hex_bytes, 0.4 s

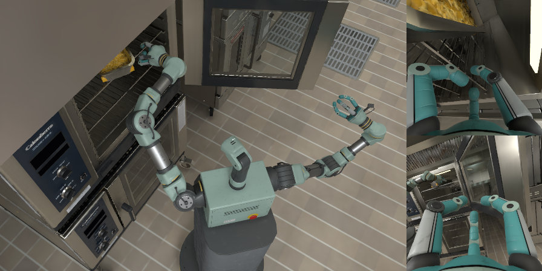R 689 1425 1126, -77 -32 55, 21 69 70, 30, tips 0 -23 147, 19 12 147, -20 11 147. L -244 1201 1243, -67 21 72, -14 -98 16, 10, tips 0 0 147, 17 -10 108, -16 -10 108. Camera 2709, 2 84 54, 100 -2 0

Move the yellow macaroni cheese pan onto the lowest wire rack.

8078067EF800800800C9F800800800800800800800800800A5281984E7F48427F7EDB800800800800800800800800800
